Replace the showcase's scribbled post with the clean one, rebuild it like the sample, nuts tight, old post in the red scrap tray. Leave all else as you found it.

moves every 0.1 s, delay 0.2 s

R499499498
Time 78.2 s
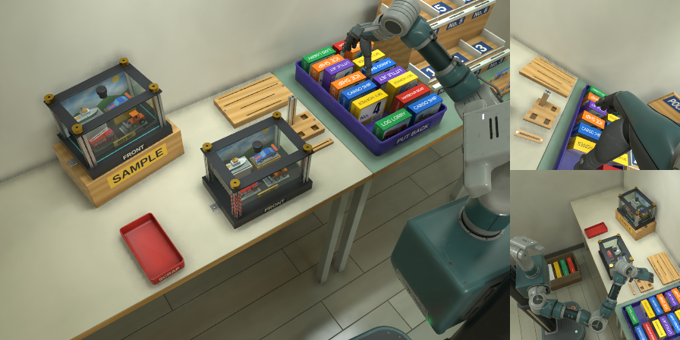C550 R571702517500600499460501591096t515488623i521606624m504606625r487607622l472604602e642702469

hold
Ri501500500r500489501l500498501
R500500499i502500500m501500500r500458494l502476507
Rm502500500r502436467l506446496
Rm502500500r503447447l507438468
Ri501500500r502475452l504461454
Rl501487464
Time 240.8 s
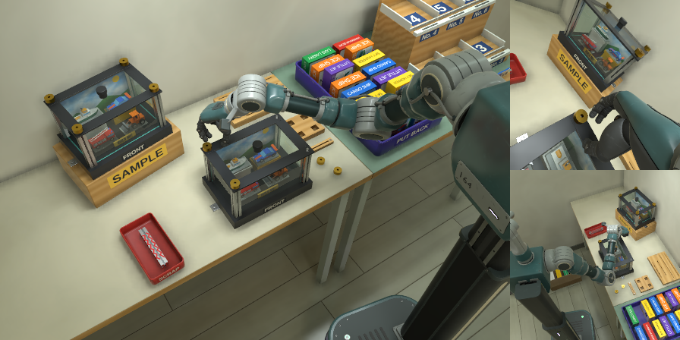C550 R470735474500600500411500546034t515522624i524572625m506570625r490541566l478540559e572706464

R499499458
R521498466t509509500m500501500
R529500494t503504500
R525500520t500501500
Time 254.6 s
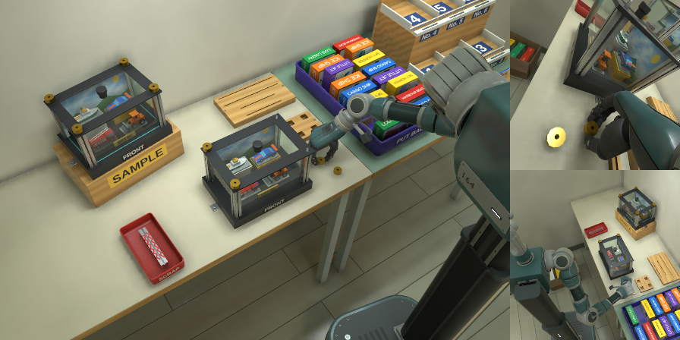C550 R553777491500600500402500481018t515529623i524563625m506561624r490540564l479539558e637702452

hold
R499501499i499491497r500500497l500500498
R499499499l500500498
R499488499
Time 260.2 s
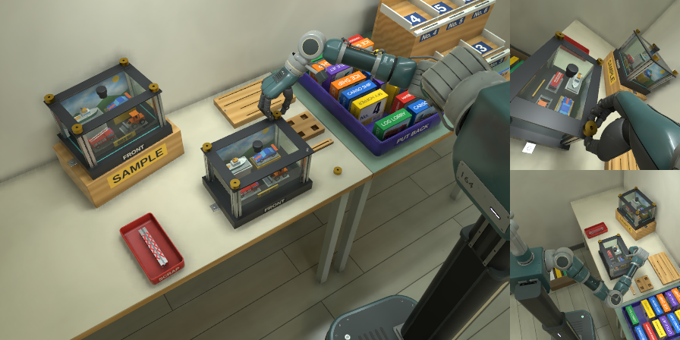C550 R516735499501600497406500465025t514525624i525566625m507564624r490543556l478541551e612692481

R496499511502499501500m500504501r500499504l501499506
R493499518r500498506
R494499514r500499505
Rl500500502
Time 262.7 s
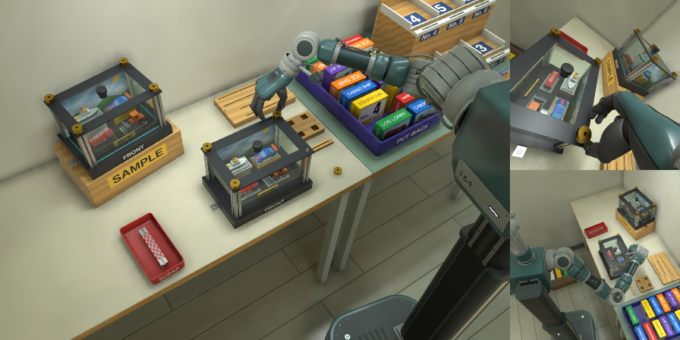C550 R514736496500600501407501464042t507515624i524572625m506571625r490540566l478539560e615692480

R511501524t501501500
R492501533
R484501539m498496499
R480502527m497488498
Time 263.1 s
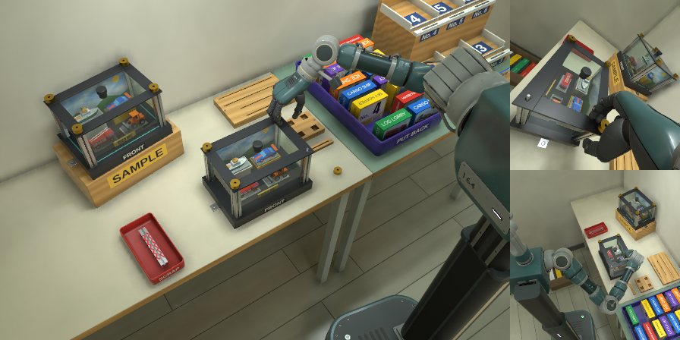C550 R523735496500600500407499463038t515522624i524571625m509579627r490540566l478539560e618691479

R473501503i497491499
R477498475m500499500
R496497456i500499500
R520498460i500501500
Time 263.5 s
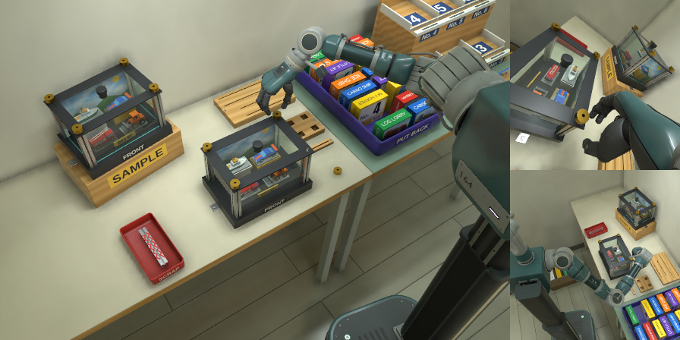C550 R513736504500600500407500464034t515522624i524571625m506570625r490540566l478539560e609691483

R537499479m500501500
R532500505t505506500
R511501524t501502500
R492501534
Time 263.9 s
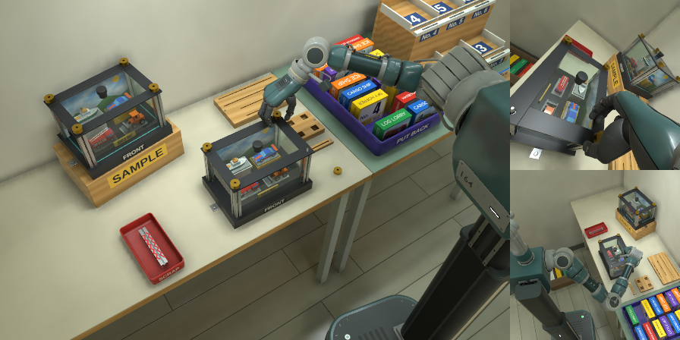C550 R522735492500600501407500464036t515521624i523572625m506571625r490540566l478539560e621692477

R484500540
R480502527m497488498
R473501502i498491499m499495499
R477498474m500499500
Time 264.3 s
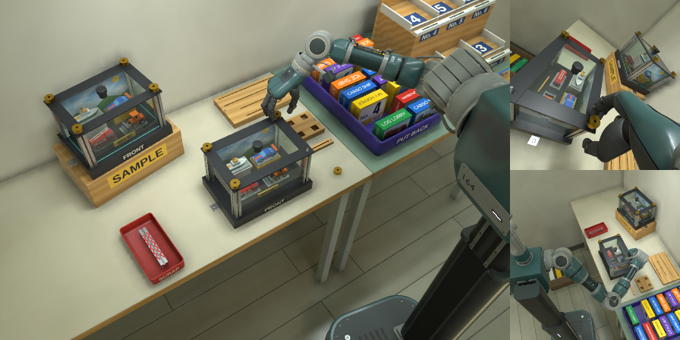C550 R518735504500600500407500464038t515522624i525578626m506573625r490540566l478539560e612690482

R496497456i500499500e508503495
R520499461
R538499479t508505500m500501500
R532499505t505506500
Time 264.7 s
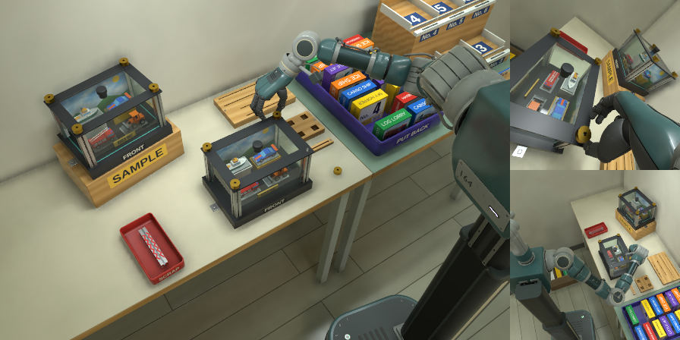C550 R514736496500600501407501464042t507514624i523571625m506571625r490540566l478539560e615691481

R511501524t501501500
R491501533
R484501540
R480501528m497488498
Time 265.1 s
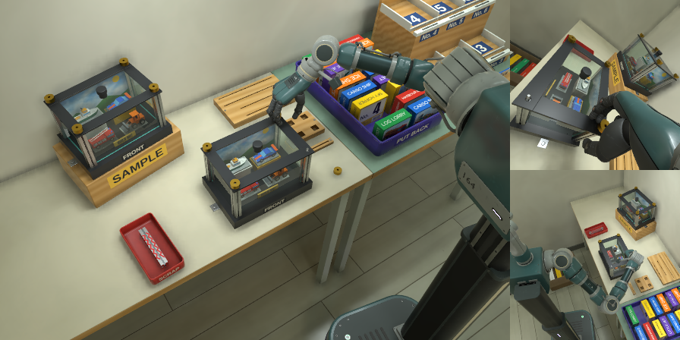C550 R523735496500600500407500463038t515522624i524571625m509579626r490540566l478539560e618690480

R473501503i498492499m499495499
R477498474m500499500
R496497455
R520499460
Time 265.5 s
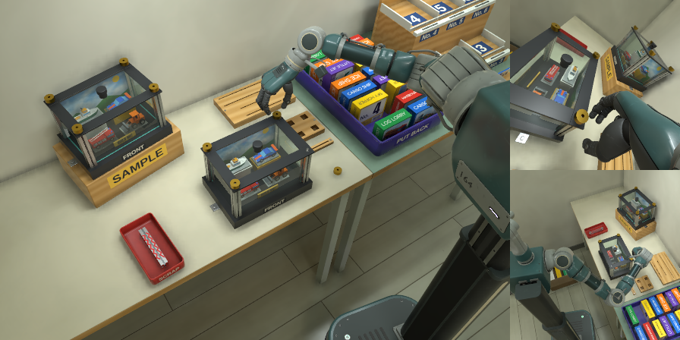C550 R513736504500600500407500464034t515522624i524571625m506570625r490540566l478539560e610689484

R538500479m500501500
R532499506t505506500
R511500525t501502500
R492501533
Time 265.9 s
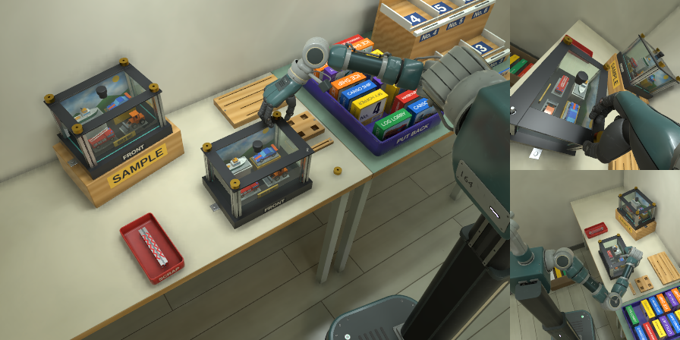C550 R522735492500600501407500465035t515521624i524571625m506571625r490540566l478539560e622690479

R484501540
R480502528m497488498
R473501503
R477498474m500499500
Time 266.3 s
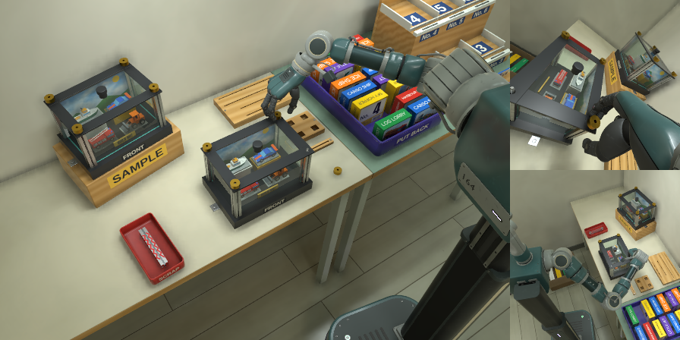C550 R518735504500600500407500464038t515522624i525578626m506574625r490540566l478539560e613689483

R496497456
R520499461
R537500479t508505500
R532499505
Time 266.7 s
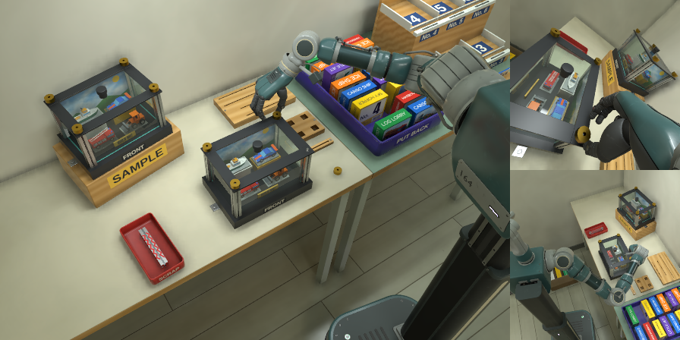C550 R514736496500600501407501465041t507515624i524571625m506571625r490540566l478539560e615690481

R511500524
R492501533
R484501540i500501500
R481502528t499500500m497489498
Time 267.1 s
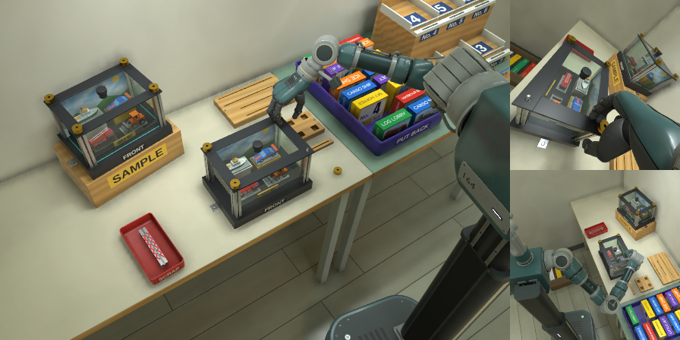C550 R523735496500600500407499463038t515522624i524571625m509579627r490540566l478539560e618689481

R476501504i498492499
R482498476i499496500m500499500
R499497457i500499500e510503495
R518499460m501501500
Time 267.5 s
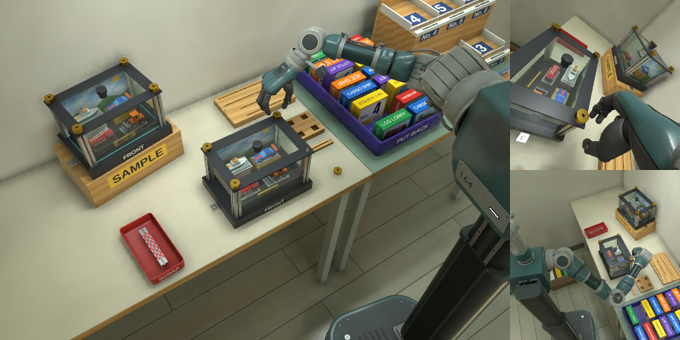C550 R514736504500600500407500464034t515522624i524572625m506571625r490540566l478539560e611689484

R529500478t505503500
R523500503
R506500522t501501500
R490500532
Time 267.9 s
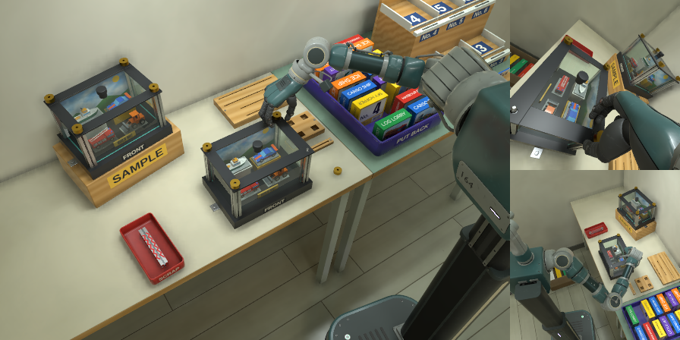C550 R521735492500600501406500465035t515521624i524571625m507572625r490540566l478539560e621689480

R484500537m498497500
R486501528m498493499
R487500511
R489498497m500499500
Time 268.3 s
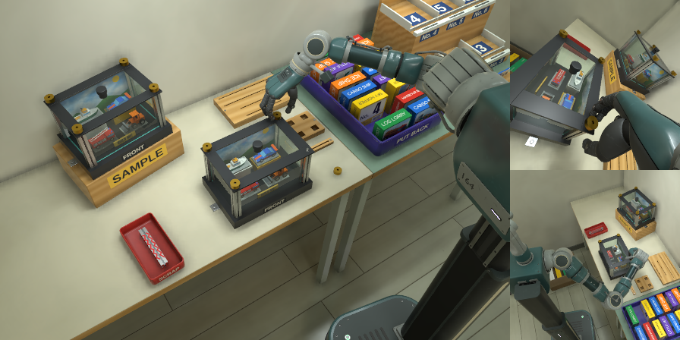C550 R517735504500600500407500464036t515522624i524574625m506573625r490540566l478539560e613688484

hold
Rm500501500
R500500499
hold
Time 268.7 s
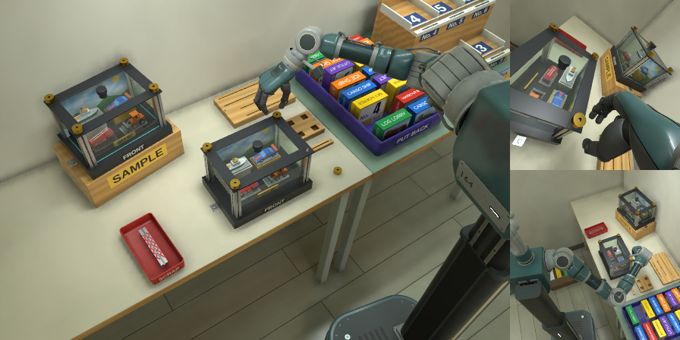C550 R514735505500600500406500465034t515522624i524572625m506571625r490540566l478539560e611688485

R496500496
R489500489
R492500477499499500500
R504499461
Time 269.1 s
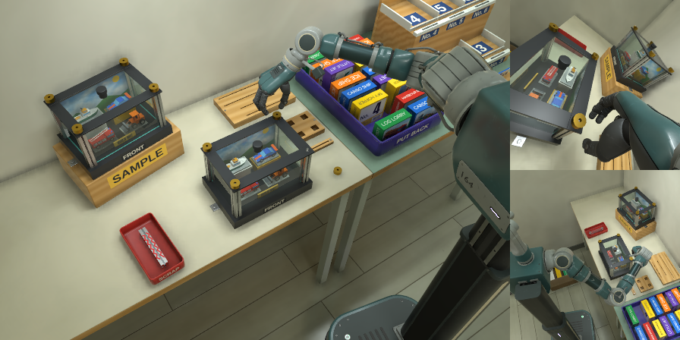C550 R513736505500600500406500465035t515522624i524572625m506572625r490540566l478539560e609688485

R522499464500500500500
R538499479t510505500
R532499503t507507500
R511501523t501502500
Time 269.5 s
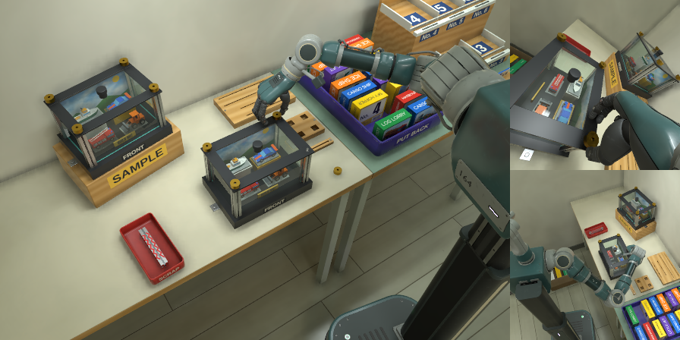C550 R519735492500600500407500464036t514521625i524572625m506572625r490540566l478539560e619689481

R491501533
R482501538m499496499
R480502526m498489498
R476500504i497492499
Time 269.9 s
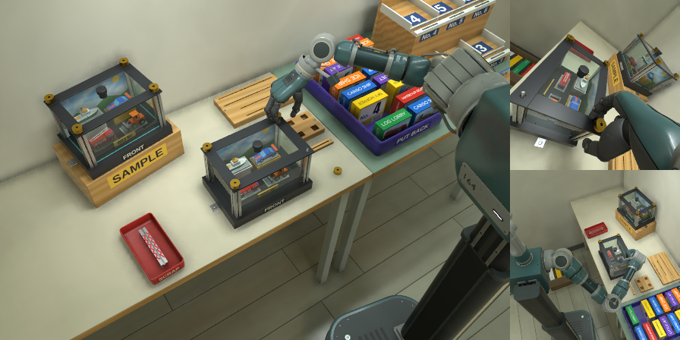C550 R520735500500600499407499463040t515522624i525576626m507578627r490540566l478539560e615688483

R483498477i499497500m500499500
R500497457m500501500e511503495
R519499460i500501500
R530499477
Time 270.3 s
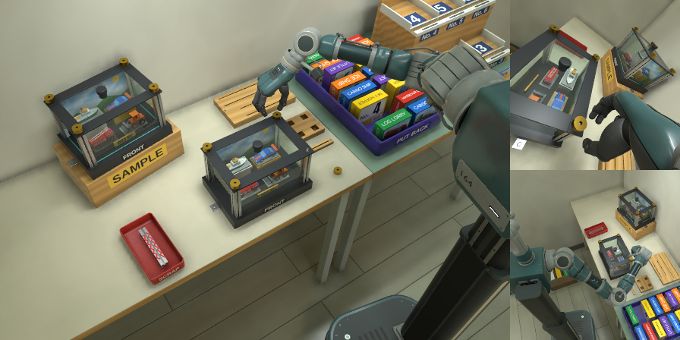C550 R513736500500600499407500464034t514522625i523571625m506571625r490540566l478539560e613688484

R523500503
R506501522
R490501532
R484500538
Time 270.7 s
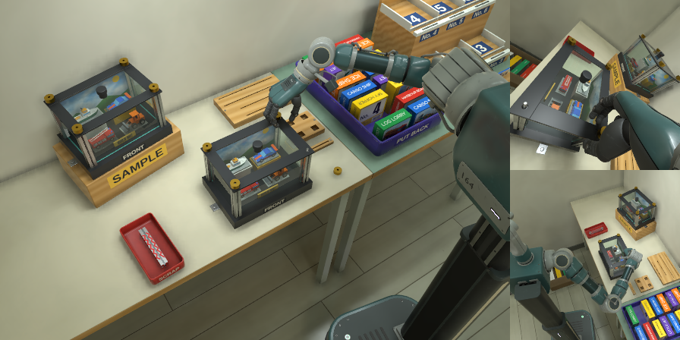C550 R522735494500600500407500464035t515522625i523572625m506572625r490540566l478539560e620688481

R482501526m498493499
R479500503i499495500
R486498476i500498500m500499500
R502497458
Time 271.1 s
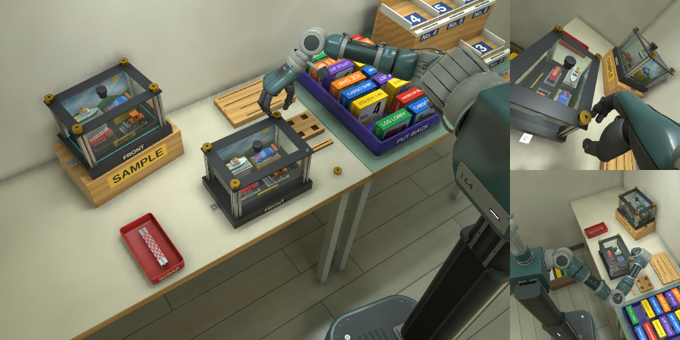C550 R514736505500600499407500464034t515522624i523572625m506571625r490540566l478539560e611687485

R519499461m500501500
R529499478
R523500503
R506501522
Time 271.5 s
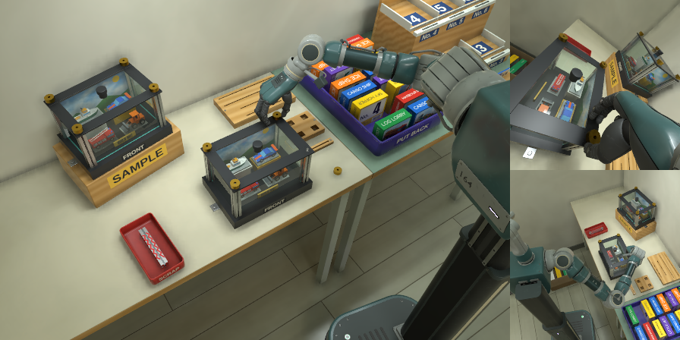C550 R519735492500600500407500464035t514522625i524571625m506572625r490540566l478539560e619689481

R491501532
R485500537m499496499
R483501525m499492499
R479500503m500498500
